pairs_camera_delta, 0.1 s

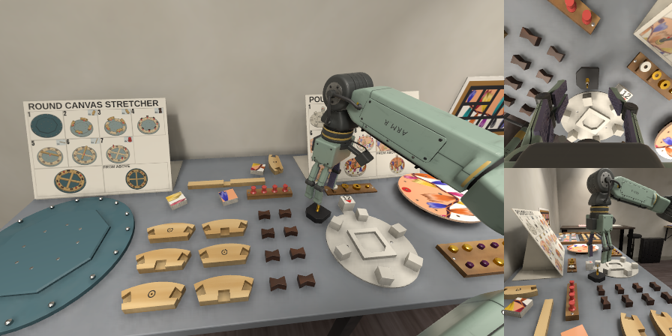R 187 54 545, 0 83 56, 77 -36 53, 70. Base. Camera 1317, 0 -83 -55

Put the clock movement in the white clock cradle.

position x=+0 y=+8 z=+6 | base forward=+0 left=+0 turn_left=+0.0
